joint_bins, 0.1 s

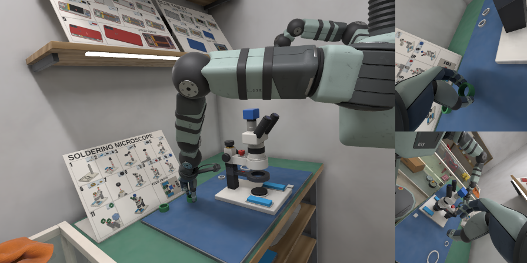R joints 159 56 46 104 60 -60 -113, 397 -243 413, -1 0 -100, 9 100 0, 38, tips 13 14 105, 20 64 105, 5 64 105, -8 34 55. L joints 104 26 32 88 7 7 -57, 573 150 52, 0 0 -100, -85 52 0, 28, tips 13 -18 104, 21 -59 105, 6 -60 105, -9 -34 51. Torso joints 782. Base. Camera 41 677 420, 65 -74 -18, -76 -65 -11

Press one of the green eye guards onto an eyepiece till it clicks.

128 128 128 128 128 128 128 120 128 128 128 128 128 128 128 128 128 128 128 128 142 129 127 137 133 122 123 42 128 128 128 128 128 128 128 128 128 128 127 126 128 128 128 128
